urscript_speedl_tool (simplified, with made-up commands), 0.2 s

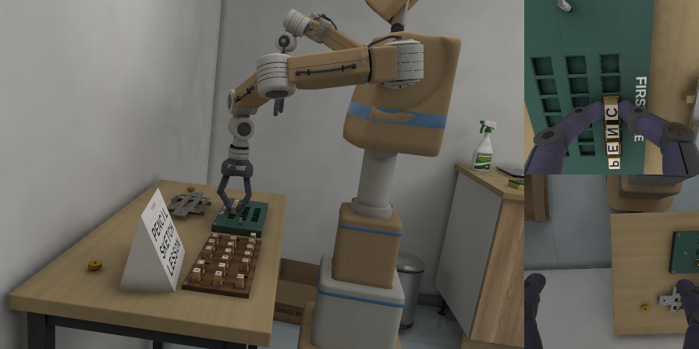R 73 136 1585, 0 100 0, -16 0 -99, 126, tips 0 -74 146, 0 74 147. L -41 401 1254, 0 100 0, -100 0 8, 9, tips 0 13 147, 0 -13 147. Base. Camera 443, 2 23 97, 99 -11 0

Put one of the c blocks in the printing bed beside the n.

right: speedl(in_tool([0.000, 0.000, 0.000, 0.00, 0.00, 0.00]), a=5)
right: rq_move(0)
right: set_thumb([0.000, 0.000, 0.000])
right: set_index([0.000, 0.000, 0.000])
left: speedl(in_tool([0.000, 0.000, 0.002, 0.00, 0.00, 0.00]), a=5)
left: rq_move(255)
left: set_thumb([0.000, 0.000, 0.000])
left: set_index([0.000, -0.009, 0.001])
set_base([0.000, 0.000, 0.00])
